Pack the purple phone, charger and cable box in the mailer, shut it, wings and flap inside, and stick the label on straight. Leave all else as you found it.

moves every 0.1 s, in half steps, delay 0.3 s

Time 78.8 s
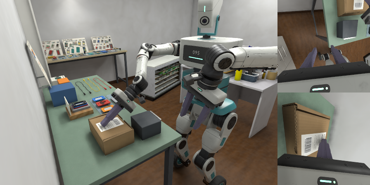C523 R453604408431558457451419469000e510539506 L545586382484595525450470581060e630526377

R501466509500498500540
R504446518500500500540
R510448544500502500540
R514454569500500500533
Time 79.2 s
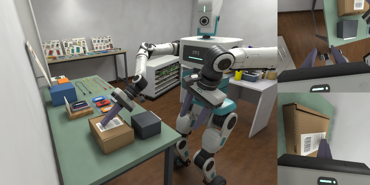C523 R453603408432559456451419468000e509538507 L545586382484595525450470581060e630526377

R517456584
R519456591
R519458591e485446586
R517458591
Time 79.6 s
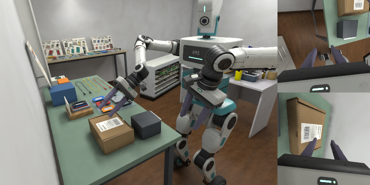C523 R455591419432558456451419468060e505528517 L545586382484595525450470581060e630526377

R517460584
R516466575
R511476555
R506486532
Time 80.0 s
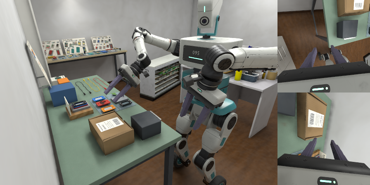C523 R460582439432558456451419469060e501517536 L545586382484595525450470581060e630526377

R504494514
hold
hold
hold
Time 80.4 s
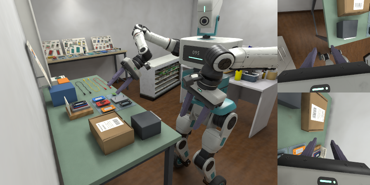C523 R462577449432558456451419468060e500513549 L545586382484595525450470581060e630526377

hold
hold
R498500499
hold
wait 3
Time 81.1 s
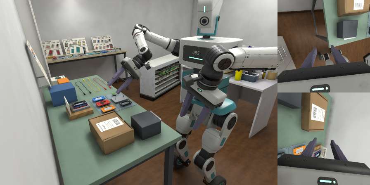C523 R462577449432558456451419468060e500513549 L545586382484595525450470581060e630526377

hold
hold
hold
hold
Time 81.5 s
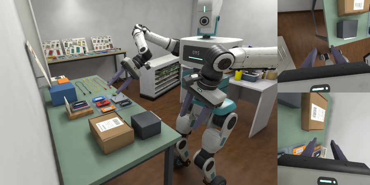C523 R462577449432559456451419468060e500513549 L545586382484595525450470581060e630526377

hold
hold
hold
hold
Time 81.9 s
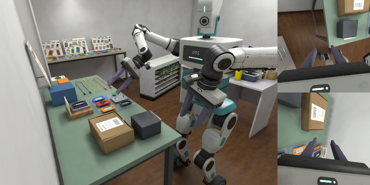C523 R462577449432559456451419468060e500513549 L545586382484595525450470581060e630526377

done
